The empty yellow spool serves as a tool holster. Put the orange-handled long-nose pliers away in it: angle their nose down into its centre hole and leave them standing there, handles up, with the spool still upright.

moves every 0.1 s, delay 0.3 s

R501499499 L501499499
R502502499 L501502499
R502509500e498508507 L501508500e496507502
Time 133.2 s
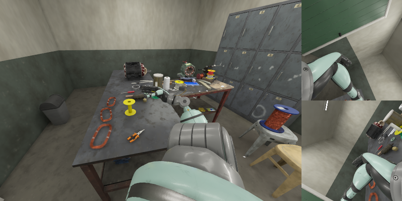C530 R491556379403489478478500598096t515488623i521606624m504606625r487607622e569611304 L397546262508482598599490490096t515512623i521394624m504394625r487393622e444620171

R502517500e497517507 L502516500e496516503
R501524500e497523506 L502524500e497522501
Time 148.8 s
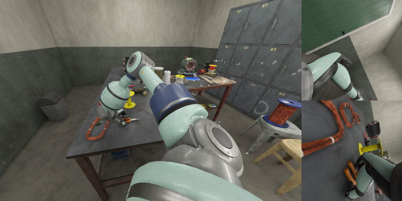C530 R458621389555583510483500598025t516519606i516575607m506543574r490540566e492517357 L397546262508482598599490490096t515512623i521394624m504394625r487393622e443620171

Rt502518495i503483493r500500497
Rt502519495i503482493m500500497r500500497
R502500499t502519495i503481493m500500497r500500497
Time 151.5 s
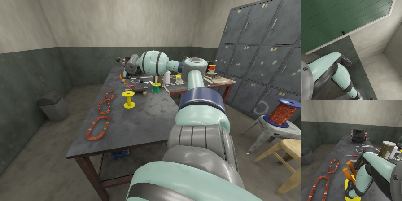C530 R449560430447585506505495600023t516521607i517573607m506545563r490543556e549522362 L397546262508482598599490490096t515512623i521394624m504394625r487393622e443620171

R512502513500502516500
R510503509500502514500
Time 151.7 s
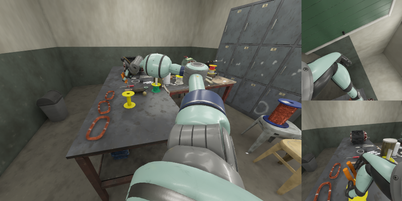C530 R450559435437577507507497600022t516521607i517573607m506545563r490543556e551526362 L397546262508482598599490490096t515512623i521394624m504394625r487393622e443620171

R509503506500502512500
R508502503500502508500
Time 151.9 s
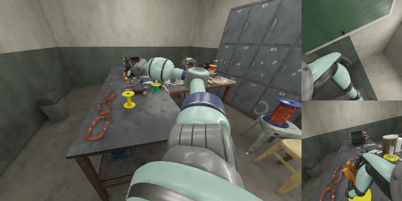C530 R451560438427568508509498600022t516521607i517573607m506545563r490543556e554532362 L397546262508482598599490490096t515512623i521394624m504394625r487393622e443620171

R506500500500501504500
hold
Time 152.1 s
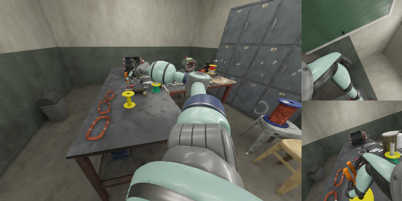C530 R452560440421561509511499599022t516521607i517573607m506545563r490543556e556536361 L397546262508482598599490490096t515512623i521394624m504394625r487393622e443620171

R503498498
hold
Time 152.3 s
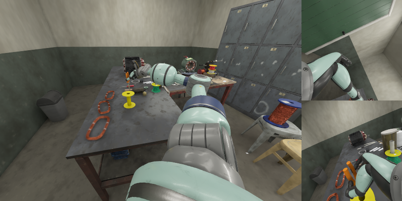C530 R453561441418557510512500599022t516521607i517573607m506545563r490543556e557539361 L397546262508482598599490490096t515512623i521394624m504394625r487393622e443620171

R503499498
R500501497
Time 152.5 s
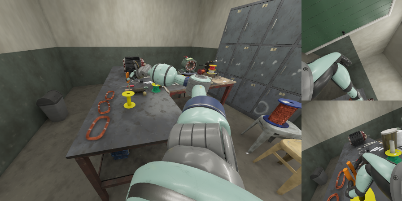C530 R453561441418556510512500599022t516521607i517573607m506545563r490543556e557540361 L397546262508482598599490490096t515512623i521394624m504394625r487393622e443620171

R496504496500500501500
R495512496
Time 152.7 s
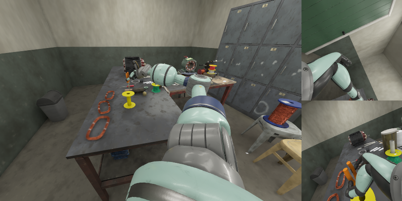C530 R453561441418556510512500599022t516521607i517573607m506545563r490543556e557540361 L397546262508482598599490490096t515512623i521394624m504394625r487393622e443620171

R497519496
R501523497
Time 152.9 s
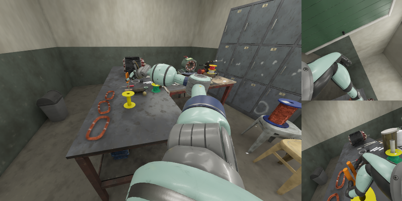C530 R452562441418556510512500599022t516521607i517573607m506545563r490543556e557539361 L397546262508482598599490490096t515512623i521394624m504394625r487393622e443620171

R503523498
R504523499
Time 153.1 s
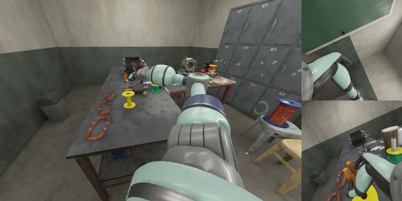C530 R450565441417555510512500599022t516521607i517573607m506545563r490543556e556537361 L397546262508482598599490490096t515512623i521394624m504394625r487393622e443620171

R504523499501501500500
R504520499
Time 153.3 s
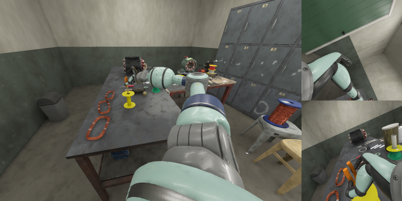C530 R450571440417555509512500599022t516521607i517573607m506545563r490543556e555537361 L397546262508482598599490490096t515512623i521394624m504394625r487393622e443620171

R503516498500500500500
R503510498
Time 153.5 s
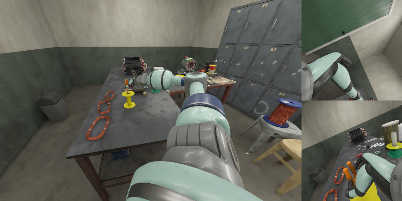C530 R450576440417555510512500599022t516521607i517573607m506545563r490543556e554536362 L397546262508482598599490490096t515512623i521394624m504394625r487393622e443620171

R504506498
R504502499
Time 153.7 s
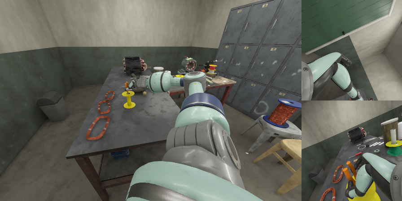C530 R450581440417555510512500599022t516521607i517573607m506545563r490543556e553536362 L397546262508482598599490490096t515512623i521394624m504394625r487393622e443620171

hold
hold
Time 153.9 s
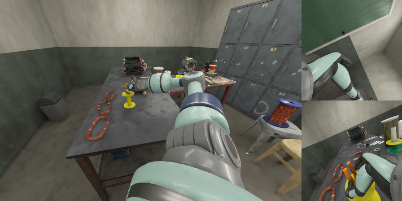C530 R450584440417555510512500599022t516521607i517573607m506545563r490543556e552536362 L397546262508482598599490490096t515512623i521394624m504394625r487393622e443620171

hold
Rt501510497i502490497
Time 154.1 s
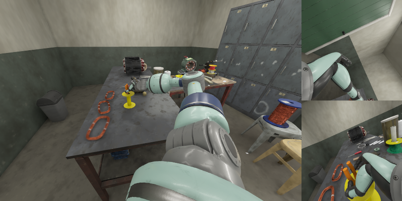C530 R450584440417555510512500599022t516521607i517573607m506545563r490543556e552536363 L397546262508482598599490490096t515512623i521394624m504394625r487393622e443620171

Rt499500500i500499500
Rt500499500i500501500
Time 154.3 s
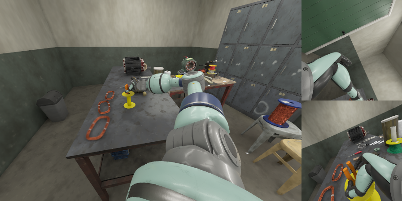C530 R450585440417555510512500599022t516521607i517573607m506545563r490543556e552536363 L397546262508482598599490490096t515512623i521394624m504394625r487393622e443620171

hold
Rt500499500
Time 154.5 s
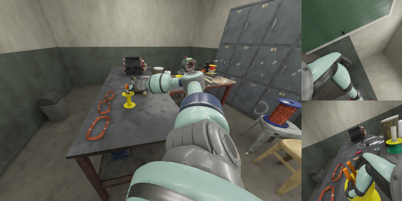C530 R450585440417555510512500599023t516521607i517573607m506545563r490543556e552536363 L397546262508482598599490490096t515512623i521394624m504394625r487393622e443620171

Rt500498500i500501500
Rt499495501i499505501m500500501
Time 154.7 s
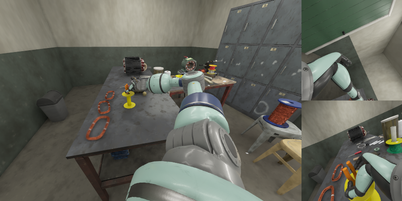C530 R450585440417555510512500599024t516520607i516575608m506545563r490543556e552536363 L397546262508482598599490490096t515512623i521394624m504394625r487393622e443620171

Rt498492506i498508506m500499505r500498505
Rm500499506r500497506
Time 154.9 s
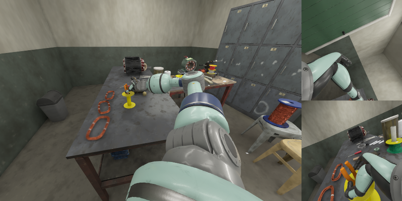C530 R450585440417556510512500599025t516520607i517574607m506545563r490543556e552536363 L397546262508482598599490490096t515512623i521394624m504394625r487393622e443620171

Rm500500506r500498508
Rt500499501i500500501m500500506
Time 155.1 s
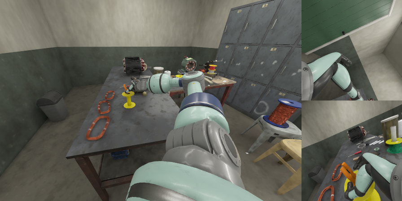C530 R450585440417556510512500599030t516517608i516578608m506545563r490543556e552536363 L397546262508482598599490490096t515512623i521394624m504394625r487393622e443620171

Rm500500505r500500504
R507495499t500497505i500503505
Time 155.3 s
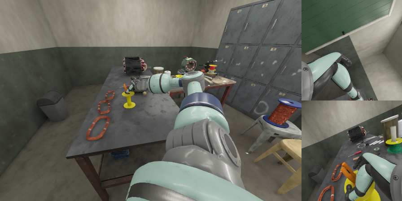C530 R450585440417555510512500599036t515512612i515582613m506544568r490540561e552536363 L397546262508482598599490490096t515512623i521394624m504394625r487393622e443620171

R512492499t500494509i500507510m500500502
R518488499t500492510i500507510
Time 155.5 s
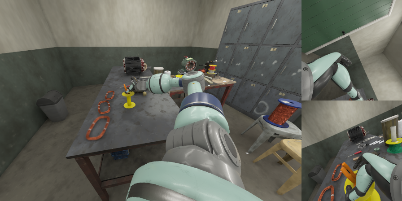C530 R450585440417555510512500599037t515511613i515582613m506544572r490540564e552536363 L397546262508482598599490490096t515512623i521394624m504394625r487393622e443620171

R523485498i501504506
R528483496t503497503i501502502
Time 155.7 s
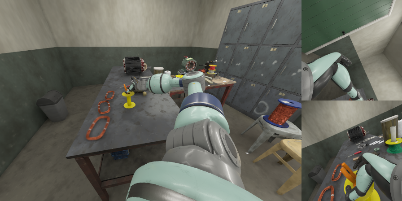C530 R450585440417555510512500599038t515511614i515583615m506544573r490540566e552536362 L397546262508482598599490490096t515512623i521394624m504394625r487393622e443620171

R531482495e516522492
R531481494499499500500t502499500e513516492
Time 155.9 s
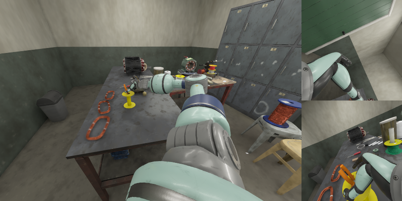C530 R453582440417555510512500599048t515504623i514591624m506544574r490540566e555539361 L397546262508482598599490490096t515512623i521394624m504394625r487393622e443620171

R529481493t498499500e509510494
R526481494500499500500
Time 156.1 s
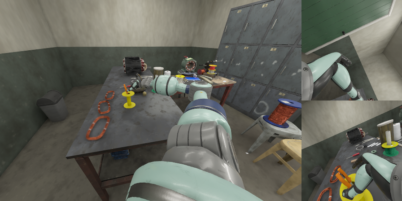C530 R458579440417555510512500599050t516503624i515591625m506544574r490540566e561547359 L397546262508482598599490490096t515512623i521394624m504394625r487393622e443620171

R522485496
R514489497
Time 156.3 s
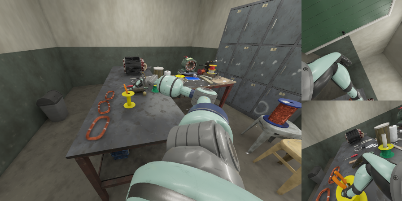C530 R465575439417555510512500599050t517502624i515592625m506544574r490540566e565553356 L397546262508482598599490490096t515512623i521394624m504394625r487393622e443620171

R507495498
hold
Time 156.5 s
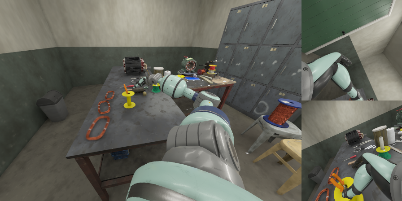C530 R470571438417556510512500599051t516501624i515592625m506544574r490540566e569558353 L397546262508482598599490490096t515512623i521394624m504394625r487393622e443620171

R501499499
hold
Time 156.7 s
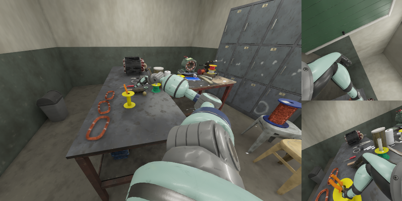C530 R472570438418556510512500599051t515501624i515592625m506544574r490540566e570560352 L397546262508482598599490490096t515512623i521394624m504394625r487393622e443620171

hold
hold
R500499497
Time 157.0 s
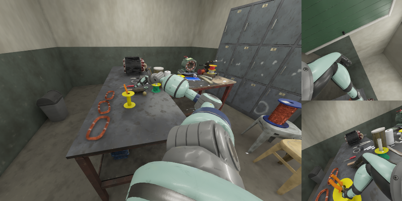C530 R473569438417556510512500599051t515501624i515592625m506544574r490540566e570560352 L397546262508482598599490490096t515512623i521394624m504394625r487393622e443620171

R499499497
hold
hold
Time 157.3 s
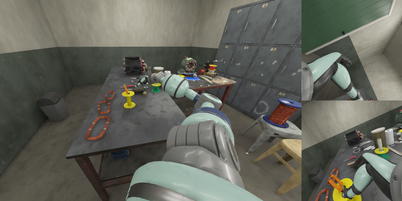C530 R473569438417556510512500599051t515501624i515592625m506544574r490540566e570560352 L397546262508482598599490490096t515512623i521394624m504394625r487393622e443620171

hold
hold
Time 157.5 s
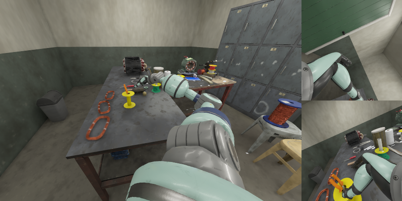C530 R472569438417556510512500599051t515501624i515592625m506544574r490540566e570560352 L397546262508482598599490490096t515512623i521394624m504394625r487393622e443620171

hold
hold
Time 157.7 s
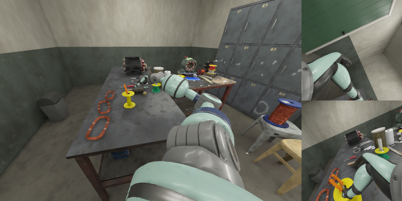C530 R472569438417556510512500599051t515501624i515592625m506544574r490540566e570560352 L397546262508482598599490490096t515512623i521394624m504394625r487393622e443620171

hold
hold
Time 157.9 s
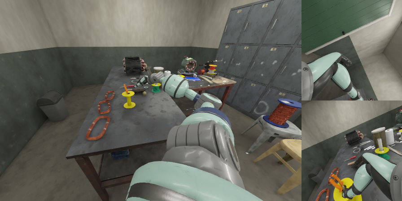C530 R472569438417556510512500599051t515501624i515592625m506544574r490540566e570560352 L397546262508482598599490490096t515512623i521394624m504394625r487393622e443620171

hold
hold
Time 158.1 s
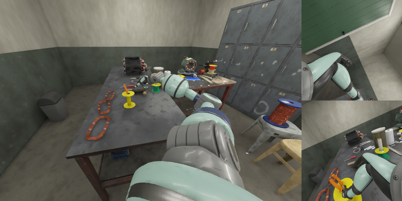C530 R472569438417556510512500599051t515501624i515592625m506544574r490540566e570560352 L397546262508482598599490490096t515512623i521394624m504394625r487393622e443620171

hold
hold
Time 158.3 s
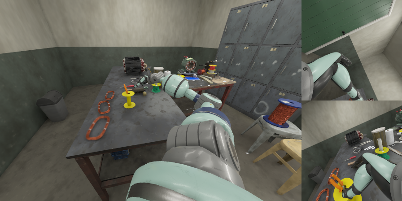C530 R472569438417556510512500599051t515501624i515592625m506544574r490540566e570560352 L397546262508482598599490490096t515512623i521394624m504394625r487393622e443620171

done
